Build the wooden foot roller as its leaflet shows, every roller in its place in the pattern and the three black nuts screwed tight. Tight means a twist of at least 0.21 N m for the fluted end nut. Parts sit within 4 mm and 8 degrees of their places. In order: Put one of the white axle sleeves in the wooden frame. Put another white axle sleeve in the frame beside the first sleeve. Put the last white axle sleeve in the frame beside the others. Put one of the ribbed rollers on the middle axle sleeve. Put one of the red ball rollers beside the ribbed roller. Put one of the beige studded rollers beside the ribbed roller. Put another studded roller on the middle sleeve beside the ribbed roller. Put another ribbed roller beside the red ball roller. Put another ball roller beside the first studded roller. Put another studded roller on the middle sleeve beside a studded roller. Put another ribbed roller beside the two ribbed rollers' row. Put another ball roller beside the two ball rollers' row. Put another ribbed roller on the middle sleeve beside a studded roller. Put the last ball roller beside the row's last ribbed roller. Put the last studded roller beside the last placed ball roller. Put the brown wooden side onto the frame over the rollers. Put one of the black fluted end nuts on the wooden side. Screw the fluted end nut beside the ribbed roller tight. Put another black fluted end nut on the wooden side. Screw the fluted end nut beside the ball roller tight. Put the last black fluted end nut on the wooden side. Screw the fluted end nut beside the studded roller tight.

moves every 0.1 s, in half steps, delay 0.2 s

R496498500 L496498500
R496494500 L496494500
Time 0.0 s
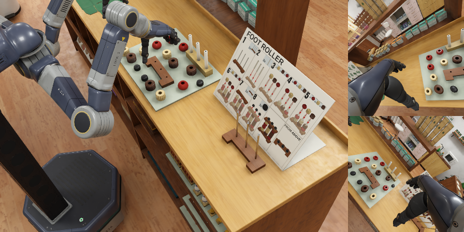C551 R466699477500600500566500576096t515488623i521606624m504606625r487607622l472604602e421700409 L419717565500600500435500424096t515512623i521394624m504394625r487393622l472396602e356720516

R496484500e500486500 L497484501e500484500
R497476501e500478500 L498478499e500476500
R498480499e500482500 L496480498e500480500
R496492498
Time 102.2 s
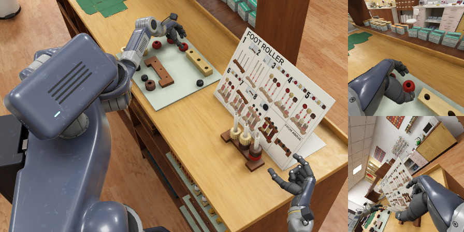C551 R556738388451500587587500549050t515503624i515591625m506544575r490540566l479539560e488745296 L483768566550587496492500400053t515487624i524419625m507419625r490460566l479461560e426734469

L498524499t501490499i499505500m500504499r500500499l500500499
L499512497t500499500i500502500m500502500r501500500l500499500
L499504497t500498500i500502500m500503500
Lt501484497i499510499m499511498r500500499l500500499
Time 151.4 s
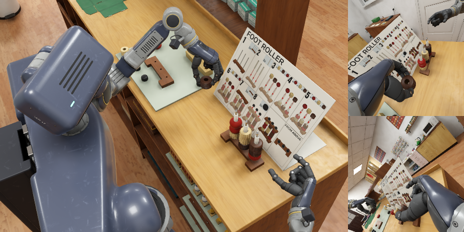C551 R556738387451500587587500549050t515503624i515591625m506544575r490540566l479539560e485752305 L511730465492597476404499529035t515479624i524429625m506428625r490457556l478459551e430726479

L582470408498528499500t502479495i499510498m500509497
L580474412499526497500t502480495
L570492422501522498500t501482496
L554514438500518500500t501483496i498509498m500508498
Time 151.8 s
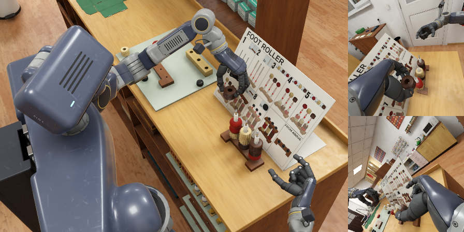C551 R556738387451500587587500549050t515503624i515591625m506544575r490540566l479539560e485752305 L527725448487596477412499547035t515478624i524429626m507428625r490457556l478459551e451717478

L530532466498510499500t501484496i498508498e525500484
L508534489499504497500m500507498
L497522501t501485497
Lt501484497
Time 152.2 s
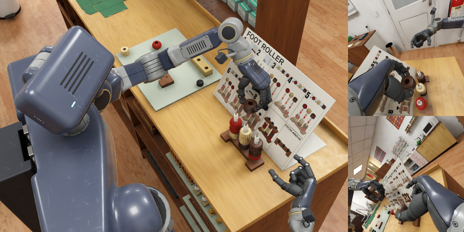C551 R556738387451500587587500549050t515503624i515591625m506544575r490540566l479539560e485751305 L538729437484596479417499556035t515478624i524429625m507428625r490457556l478459551e458716474

hold
Lt502483496
hold
hold
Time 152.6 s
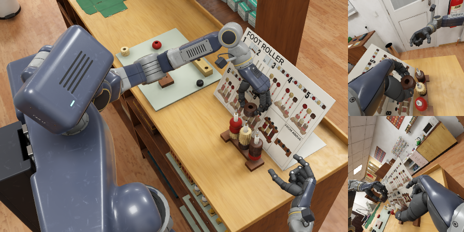C551 R556738387451500587587500549050t515503624i515591625m506544575r490540566l479539560e485751305 L537731437485597479418500557035t515478624i523429625m507428625r490457556l478459551e457717474

hold
L496498503
hold
hold
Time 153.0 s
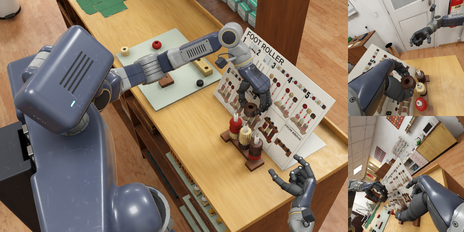C551 R556738387451500587587500549050t515503624i515591625m506544575r490540566l479539560e485751305 L537731437485597479417500556035t516478624i523429625m507428625r490457556l478459551e457717474

hold
L490500485
L482506474t500484496
L482520474
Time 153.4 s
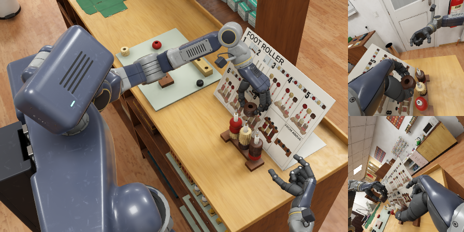C551 R556738387451500587587500549050t515503624i515591625m506544575r490540566l479539560e485751305 L537731437485597479417500556035t516478624i523429625m507428625r490457556l478459551e457718474

L485534481
L491540491
L496540498t501483496m500508498
L497536501i499509498
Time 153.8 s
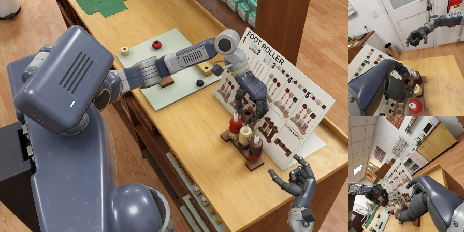C551 R556738387451500587587500549050t515503624i515591625m506544575r490540566l479539560e485751305 L534736433485597479417500556035t515478624i523429625m507428625r490457556l478459551e454723472

L497536501t501487498i499507499m500506499
L498534499t500496499i500502499m500502499
L498530499t500501500i500499500m500499500
L498516499t500502500i500498500m500498500
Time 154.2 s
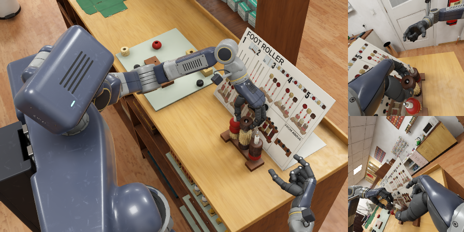C551 R556738387451500587587500549050t515503624i515591625m506544575r490540566l479539560e485751305 L534744433485597478417500556035t515478624i524429625m507428625r490457556l478459551e452727470

Lt500503500i500497500m500497500
Lt500502500
hold
Li500499500r500501502l501502502
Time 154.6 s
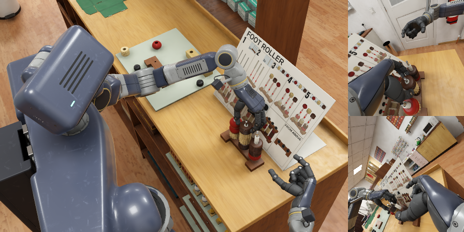C551 R556738387451500587587500549050t515503624i515591625m506544575r490540566l479539560e485751305 L534748433485597479417500556042t515482624i524425625m507424625r490457556l478459551e451728470

L497500501r500502506l500502505
L497496501r500501504
L498480499r500501503e506486510
L497458501r500502503l500499503
L494430506500498500500r500502504
